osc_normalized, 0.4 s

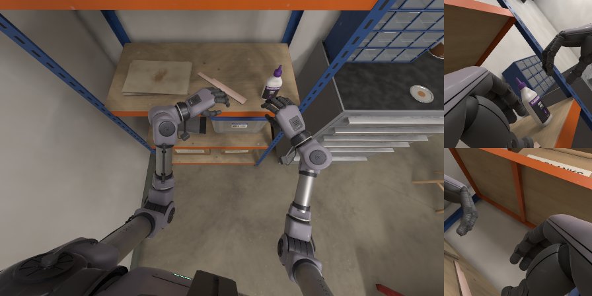R 572 -67 1061, 63 55 -54, 34 43 83, 30, tips 15 24 125, 22 69 126, 5 69 125, -13 70 122, -33 70 110. L 558 95 1046, 46 -54 -71, -49 51 -71, 27, tips 15 -26 124, 22 -68 125, 5 -68 125, -13 -70 122, -33 -71 110. Base. Camera 214 13 1540, 35 9 -93, 24 -97 0

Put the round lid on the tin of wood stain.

[-0.092, -0.048, -0.050, -0.033, 0.027, -0.039, 0.37, 0.000, 0.000, 0.000, 0.000, 0.000, 0.000, 0.000, 0.000, 0.000, 0.000, 0.000, 0.000, 0.000, 0.000, 0.000, -0.377, -0.117, 0.034, -0.122, -0.203, -0.188, 0.37, 0.000, 0.000, 0.000, 0.000, 0.000, 0.000, 0.000, -0.007, 0.002, 0.000, 0.000, 0.000, 0.000, 0.000, 0.000, 0.000, 0.000, 0.000]
